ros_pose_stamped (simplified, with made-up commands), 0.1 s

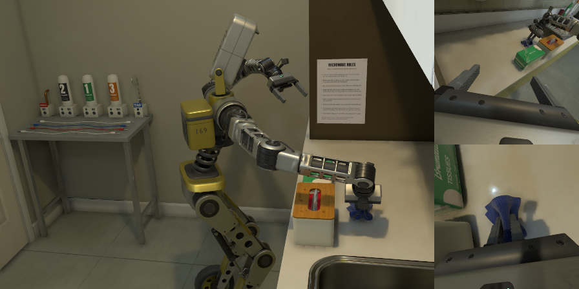R 373 -566 26, 24 48 -85, 90 -44 0, 17. L 352 0 260, 30 -81 -50, -94 -35 0, 110. Base. Camera -343 -1866 881, 17 91 -38, 97 -21 -8
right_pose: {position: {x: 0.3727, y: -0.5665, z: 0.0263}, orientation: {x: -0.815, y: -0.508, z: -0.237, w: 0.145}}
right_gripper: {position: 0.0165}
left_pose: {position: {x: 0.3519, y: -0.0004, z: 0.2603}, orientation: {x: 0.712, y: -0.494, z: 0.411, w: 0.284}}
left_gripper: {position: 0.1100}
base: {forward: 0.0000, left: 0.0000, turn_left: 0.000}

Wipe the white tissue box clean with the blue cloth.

right_pose: {position: {x: 0.3723, y: -0.5674, z: 0.0564}, orientation: {x: -0.816, y: -0.508, z: -0.233, w: 0.147}}
right_gripper: {position: 0.0088}
left_pose: {position: {x: 0.3522, y: -0.0009, z: 0.2602}, orientation: {x: 0.712, y: -0.494, z: 0.411, w: 0.284}}
